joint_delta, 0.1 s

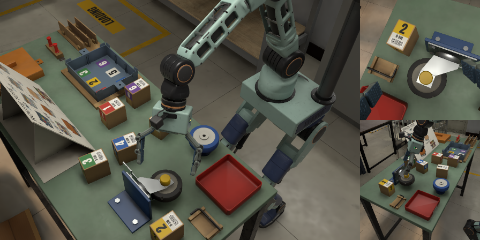R joints 6 19 10 96 16 45 136, 604 98 159, 34 27 -90, 62 -79 0, 138. Torso joints 271. Base. Camera 943 583 1025, -41 -52 -75, -79 61 1

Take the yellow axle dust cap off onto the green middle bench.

R502502500504502495496500 B500500500
